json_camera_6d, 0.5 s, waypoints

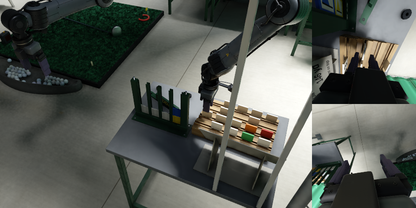R -474 -140 1094, 6 69 72, -90 -28 34, 94. L 234 11 1234, 6 69 72, 47 -66 59, 32. Base. Camera 1022, -6 -69 -72
{"right": {"position": [-0.474, -0.140, 1.094], "rotation": [-0.432, 0.667, -0.607, -0.900, -0.278, 0.335], "gripper": 0.094}, "left": {"position": [0.234, 0.011, 1.234], "rotation": [-0.881, -0.304, 0.363, 0.470, -0.657, 0.589], "gripper": 0.032}, "base": [0.000, 0.000, 0.000]}

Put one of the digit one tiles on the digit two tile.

{"right": {"position": [-0.474, -0.140, 1.094], "rotation": [-0.431, 0.667, -0.607, -0.900, -0.277, 0.335], "gripper": 0.094}, "left": {"position": [0.236, 0.033, 1.257], "rotation": [-0.877, -0.310, 0.368, 0.478, -0.648, 0.593], "gripper": 0.000}, "base": [0.000, 0.000, 0.000]}
